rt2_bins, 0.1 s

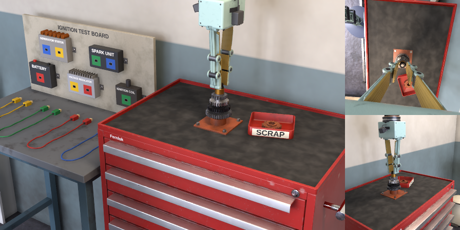R 750 -419 147, 0 0 -100, 100 -6 0, 29. Camera -540 -1106 693, 76 50 -41, 55 -84 -1

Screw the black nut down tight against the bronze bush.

0 128 128 128 128 128 158 212
